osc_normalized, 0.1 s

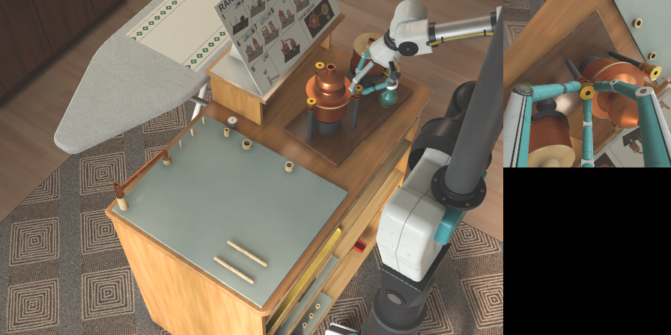R 405 -502 189, 33 14 -93, 90 25 36, 21, tips 0 -18 198, 14 9 199, -14 9 199. Base. Camera -146 678 1615, 37 -45 -81, -81 -58 -4

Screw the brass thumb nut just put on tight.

[-0.005, 0.001, 0.000, 0.104, 0.056, -0.313, 0.93, 0.000, 0.012, 0.000, -0.011, -0.005, 0.001, 0.013, -0.010, -0.004, 0.000, 0.000, 0.000]
